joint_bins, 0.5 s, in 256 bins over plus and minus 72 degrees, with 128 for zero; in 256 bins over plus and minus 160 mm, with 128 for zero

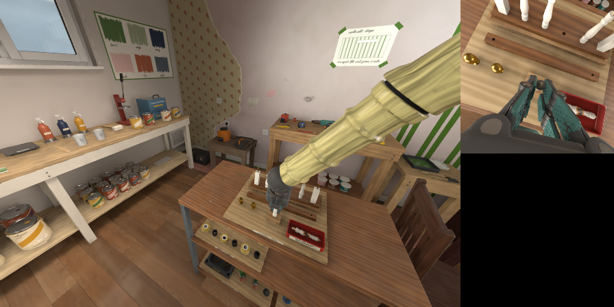R joints 145 4 32 123 -85 -31 106, 655 -7 891, 41 -4 -91, -12 -99 -1, 14. Torso joints 530. Camera 137 29 1407, 83 28 -47, 32 -95 0

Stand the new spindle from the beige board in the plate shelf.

127 136 130 119 140 121 107 0 128
